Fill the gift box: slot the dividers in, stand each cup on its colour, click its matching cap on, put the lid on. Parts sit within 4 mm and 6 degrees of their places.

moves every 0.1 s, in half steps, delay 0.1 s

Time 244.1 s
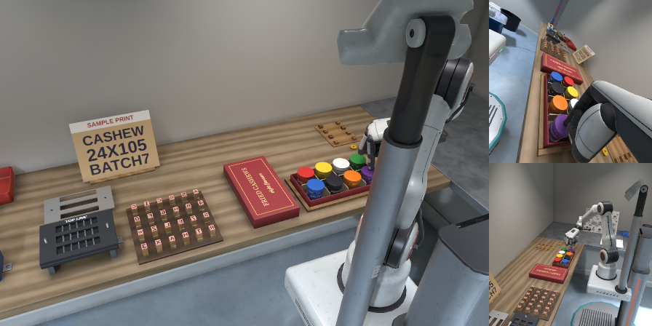C538 R605709519486599502402486516000t530562614i525566676m509562605r485557594l469555585e601595444

Ri499504501
R501506497
R499500498
R499494498i499505502
R498488501
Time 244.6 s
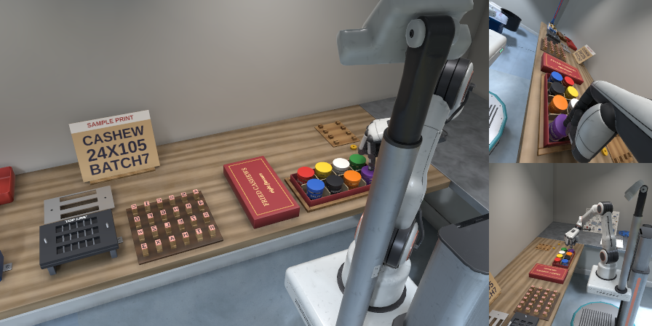C538 R605708519486599502402486515000t530562614i525567676m509562605r485557594l469555585e601595443

R492480513i500502501
R486476531i500498499
R477484555
R471496568
R475512556
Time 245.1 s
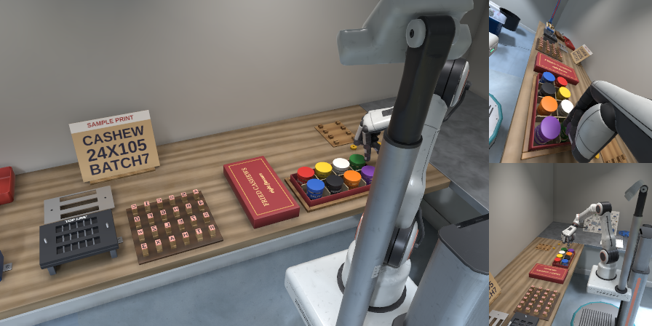C538 R602704528487599502402486515000t530562614i525565676m509562605r485557594l469555585e600596446

R483520536i500502501
R493520515
R498516501
R499514498i499502501
R499516498
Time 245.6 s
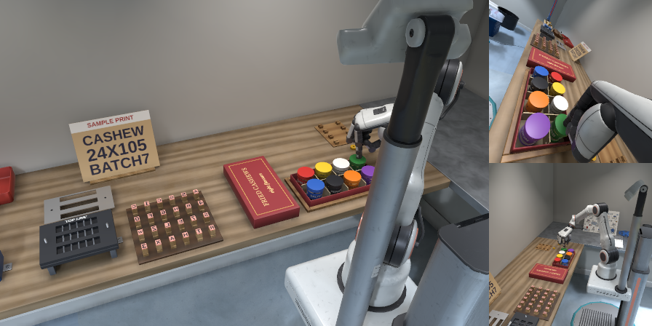C538 R599708535486599502402486515000t530562614i525566676m509562605r485557594l469555585e601600453

hold
hold
R501508497i499504501
R501500497
R501496497i499504501
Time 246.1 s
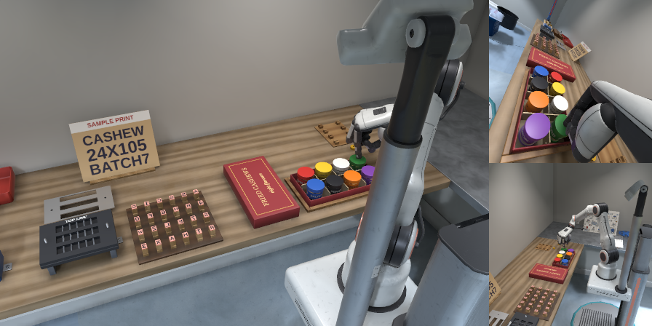C538 R599708535486599502402486515000t530562614i525566676m509562605r485557594l469555585e601600453

R497490497i499506502
R485480493i500501501
R469476486i500498500
R447484477
R435494472
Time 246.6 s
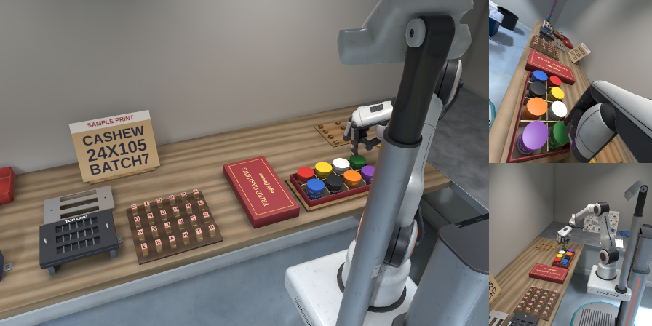C538 R594705533487599502402486515000t530562614i524569677m509562605r485557594l469555585e599598450

R442508476
R465518485
R485522493
R497518497
R499514498
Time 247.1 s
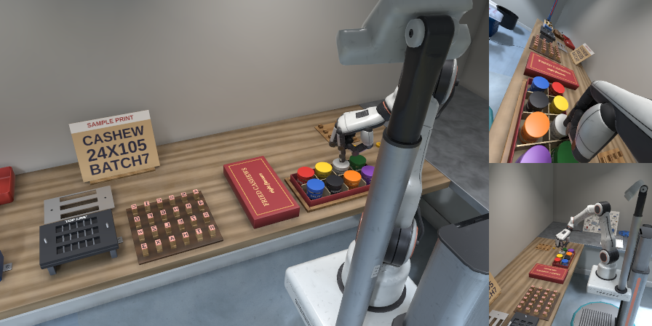C538 R583708529487599502402487515000t530562614i525567676m509562605r485557594l469555585e594595445

R501516497
hold
Ri499503501
Ri499504501
hold
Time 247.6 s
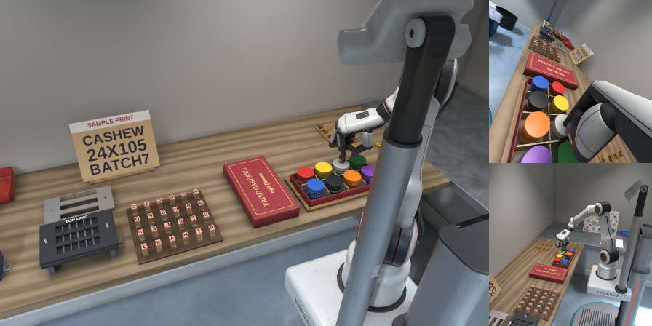C538 R583709529486599502402486516000t530562614i525566676m509562605r485557594l469555585e595595446

Ri499505502
R501506497
R501500497i499506502
R499496498i499504501
R497490497i500502501
R485482493i500501500
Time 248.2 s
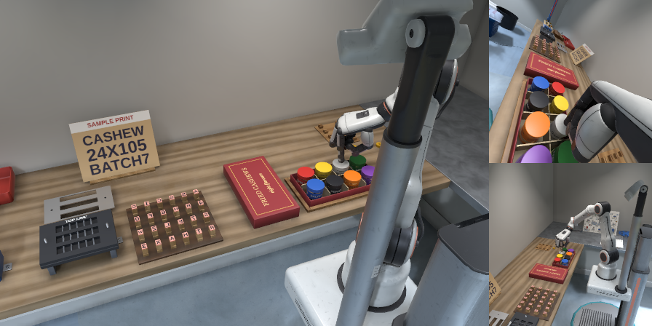C538 R583708529486599502402486515000t530562614i524570677m509562605r485557594l469555585e594595445

R468476488i500498500
R444482480
R432494476
R443508478
R466518487
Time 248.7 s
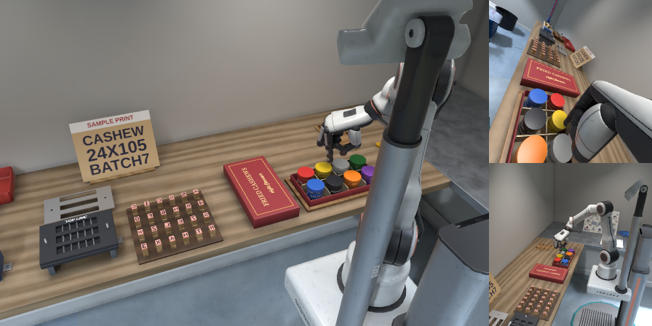C538 R571705524487599502402487515000t530562614i524568677m509562605r485557594l469555585e589592439

R485522493
R497518497
R499514498
R501516497
hold
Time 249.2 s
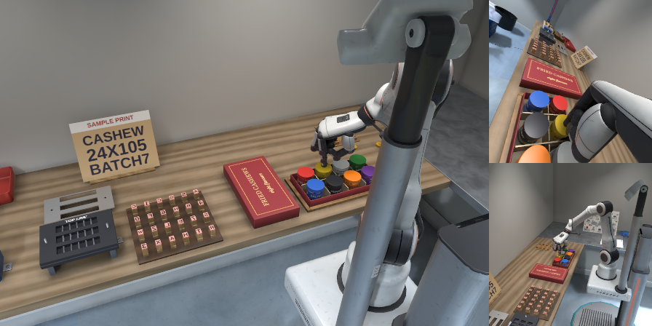C538 R567709523486599502402486516000t530562614i525566676m509562605r485557594l469555585e589592439

hold
R502506499
R502500499i499503501
R501494497
R499490496i499503501
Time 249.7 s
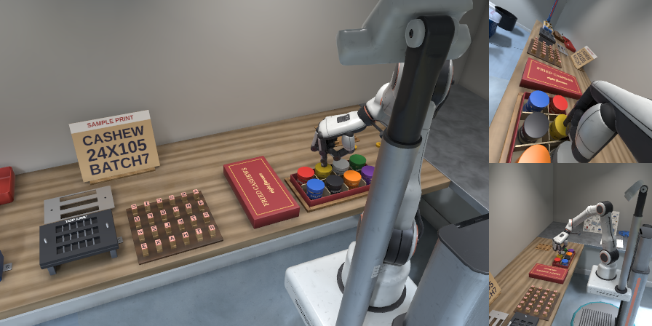C538 R567708523486599502402486515000t530562614i524568677m509562605r485557594l469555585e589592439

R487480492i500501500
R470476487i500499500
R448482478
R432496471
R444510475
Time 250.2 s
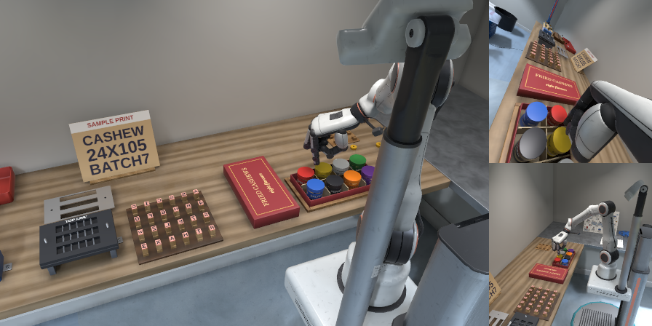C538 R559704520487599502402487515000t530562614i524569677m509562605r485557594l469555585e586590433

R464518483
R485520493
R497518497
R502516499
R501516497i500499500
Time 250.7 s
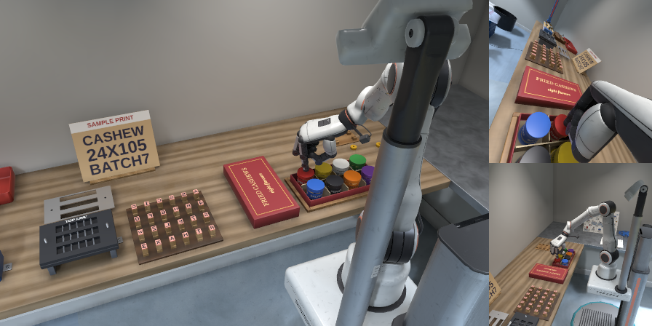C538 R552708517486599502402486516000t530562614i524568677m509562605r485557594l469555585e584590432

R502516499
Ri500501500
hold
hold
R503506497i499503501
R503498497i499504501
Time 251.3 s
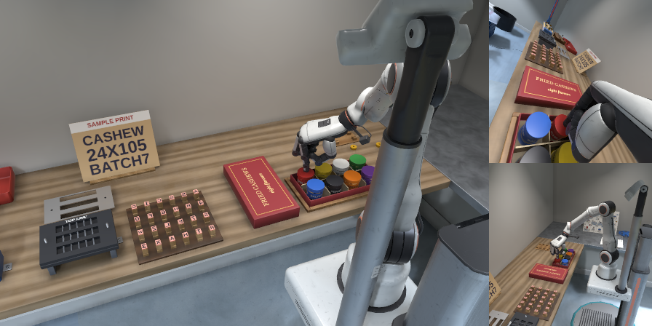C538 R551709517486599502402485516000t530562614i525565676m509562605r485557594l469555585e584590433

R501494497i499504501
R503488497
R507480485i500503501
R512476468
R521484446
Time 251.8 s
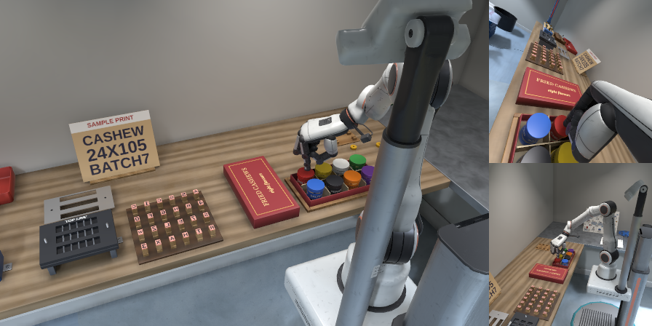C538 R552706515486599502402486515000t530562614i525566676m509562605r485557594l469555585e584589429

R526496431i499502501
R522510443
R512518464
R505522483
R501520496
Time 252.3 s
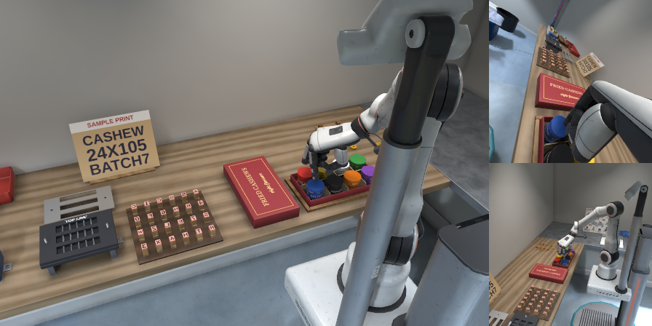C538 R558706502486599503402486516000t530562614i524568677m509562605r485557594l469555585e583588417

R500516500
R502514499i500499500
R502514499
Ri500501500
Ri500503501
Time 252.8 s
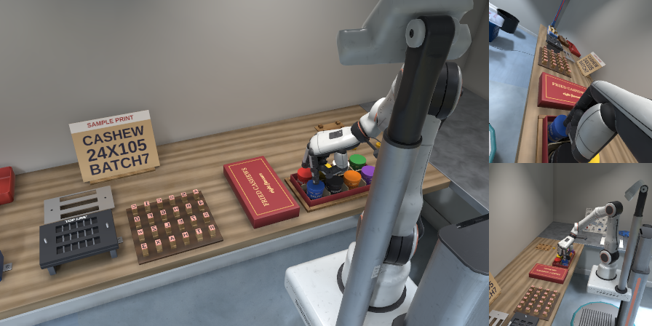C538 R557709501486599502402485516000t530562614i525566676m509562605r485557594l469555585e583588419

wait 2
R501506497i499504501
R501498497
R502494499i499504501
R502488499
R500472500i499503501
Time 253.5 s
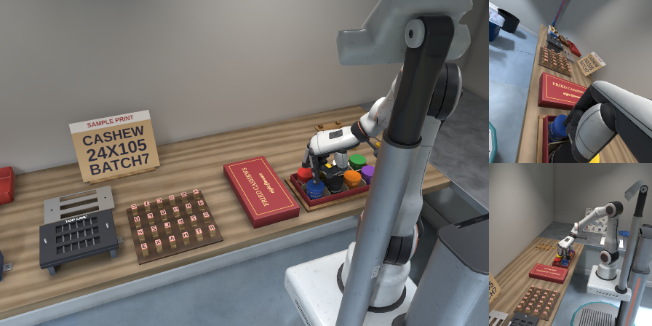C538 R558708501486599502402486515000t530562614i525566676m509562605r485557594l469555585e583588419

R500456500
R500442500i500502501
R500434500
R500436500
R500450500
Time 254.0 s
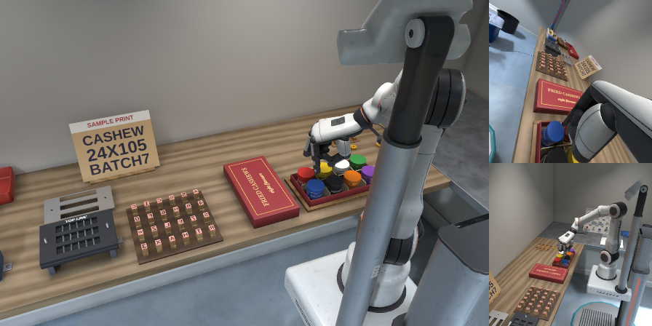C538 R558695501486599503402486515000t530562614i525568677m509562605r485557594l469555585e581588410

R500472500
hold
hold
hold
hold
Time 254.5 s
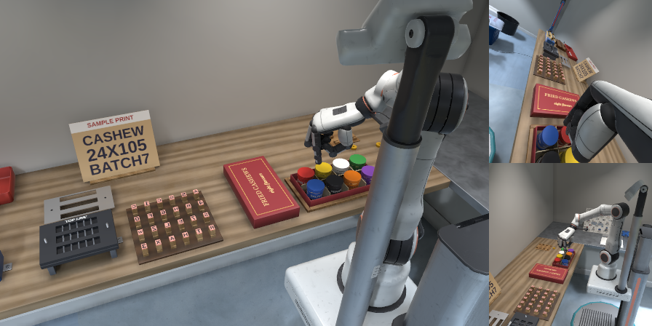C538 R558688501486599502402486515000t530562614i525568677m509562605r485557594l469555585e580588407

Rt498500514i498519505m500502507r500500501
Rt495481545i497557503m498516530r499504520l500499506
Rt494443558i501589488m496561552r496537556l498509541
Rt495403530i507593467m497606537r496598557l492559563
Rt495406491i508560468m499599510r497617525l486615530
